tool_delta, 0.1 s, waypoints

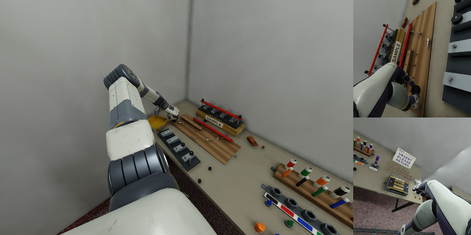R 462 176 -430, 0 100 0, 92 0 40, 96, tips 15 -12 123, 21 106 124, 4 106 125, -13 107 122, -28 104 102. L -20 538 701, 3 96 26, -99 0 12, 9, tips 15 -30 124, 15 -63 125, 7 -44 68, -9 -40 60, -21 -40 54. Base. Head 67 36. Camera 609, 0 59 81, 100 0 0

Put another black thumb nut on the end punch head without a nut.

R500500500 L561518476499501496491t501485495i502515495m500500497r500499497l500500499 B500500500 E496500
